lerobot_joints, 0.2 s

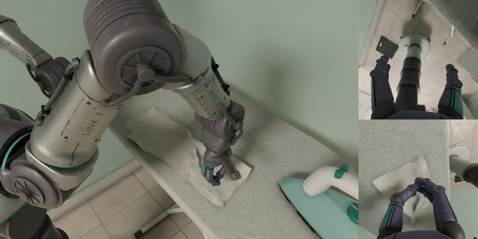R joints 170 31 -43 123 -28 -31 -162, 192 -386 931, 0 0 -100, -74 67 0, 0, tips 0 -1 95, 8 1 96, -8 1 96. L joints 117 3 69 114 109 63 11, 224 -29 927, 0 0 -100, 0 -100 0, 83, tips 0 50 96, 8 -49 97, -8 -49 97. Torso joints 309. Camera -152 -463 1404, 69 30 -66, 35 -94 -6
{"right_j1.pos": 169.7, "right_j2.pos": 30.5, "right_j3.pos": -42.5, "right_j4.pos": 123.3, "right_j5.pos": -28.4, "right_j6.pos": -30.8, "right_j7.pos": -162.2, "right_grip.pos": 0, "right_thumb_x.pos": 0.0, "right_thumb_y.pos": -0.8, "right_thumb_z.pos": 94.8, "right_index_x.pos": 7.6, "right_index_y.pos": 0.7, "right_index_z.pos": 96.1, "right_middle_x.pos": -7.6, "right_middle_y.pos": 0.7, "right_middle_z.pos": 96.1, "left_j1.pos": 116.7, "left_j2.pos": 3.1, "left_j3.pos": 69.3, "left_j4.pos": 113.9, "left_j5.pos": 109.1, "left_j6.pos": 63.3, "left_j7.pos": 11.3, "left_grip.pos": 100, "left_thumb_x.pos": 0.0, "left_thumb_y.pos": 50.0, "left_thumb_z.pos": 96.0, "left_index_x.pos": 7.6, "left_index_y.pos": -49.3, "left_index_z.pos": 96.7, "left_middle_x.pos": -7.6, "left_middle_y.pos": -49.3, "left_middle_z.pos": 96.7, "t1.pos": 308.9}

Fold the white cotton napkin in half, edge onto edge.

{"right_j1.pos": 168.3, "right_j2.pos": 28.8, "right_j3.pos": -39.0, "right_j4.pos": 124.9, "right_j5.pos": -27.9, "right_j6.pos": -30.2, "right_j7.pos": -160.5, "right_grip.pos": 19, "right_thumb_x.pos": 0.0, "right_thumb_y.pos": -17.8, "right_thumb_z.pos": 96.8, "right_index_x.pos": 7.6, "right_index_y.pos": 17.7, "right_index_z.pos": 98.1, "right_middle_x.pos": -7.6, "right_middle_y.pos": 17.7, "right_middle_z.pos": 98.0, "left_j1.pos": 116.7, "left_j2.pos": 3.1, "left_j3.pos": 69.3, "left_j4.pos": 113.9, "left_j5.pos": 109.1, "left_j6.pos": 63.3, "left_j7.pos": 11.3, "left_grip.pos": 100, "left_thumb_x.pos": 0.0, "left_thumb_y.pos": 50.0, "left_thumb_z.pos": 96.0, "left_index_x.pos": 7.6, "left_index_y.pos": -49.3, "left_index_z.pos": 96.7, "left_middle_x.pos": -7.6, "left_middle_y.pos": -49.3, "left_middle_z.pos": 96.7, "t1.pos": 308.9}
